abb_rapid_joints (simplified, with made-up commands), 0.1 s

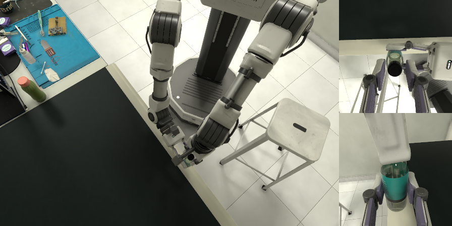R joints 86 -13 59 131 -61 19, 722 51 74, 56 81 -17, 82 -57 0, 33. L joints 108 -17 52 12 -46 153, 721 48 147, 14 -11 -98, -59 -81 0, 34. Torso joints 708. Camera 915 14 904, -38 -11 -92, -37 93 4
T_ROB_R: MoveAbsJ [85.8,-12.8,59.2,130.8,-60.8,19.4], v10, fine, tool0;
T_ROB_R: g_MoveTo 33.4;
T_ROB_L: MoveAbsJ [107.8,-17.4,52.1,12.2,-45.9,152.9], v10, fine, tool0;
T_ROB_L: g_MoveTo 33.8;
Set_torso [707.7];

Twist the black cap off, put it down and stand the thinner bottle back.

T_ROB_R: MoveAbsJ [85.8,-12.8,59.2,130.8,-60.7,19.4], v10, fine, tool0;
T_ROB_R: g_MoveTo 24.0;
T_ROB_L: MoveAbsJ [111.2,-16.2,61.1,24.0,-36.1,134.7], v500, fine, tool0;
